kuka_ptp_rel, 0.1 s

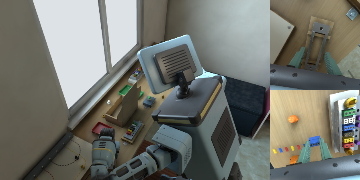R joints 115 52 -86 65 88 -88 -87, 605 -461 860, 0 0 -100, 99 15 0, 25. L joints 111 71 -94 129 80 -83 -2, 386 311 818, -1 0 -100, -87 -49 1, 54. Torso joints 366. Base. Camera -113 770 1941, 43 -61 -67, -82 -57 -1

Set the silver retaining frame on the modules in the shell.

R: PTP_REL {A1 1.08, A2 1.58, A3 -0.17, A4 6.06, A5 0.42, A6 -0.76, A7 4.95}
R: GRIP(0.0)
L: PTP_REL {A1 0.11, A2 0.00, A3 0.08, A4 0.03, A5 0.10, A6 -0.10, A7 0.01}
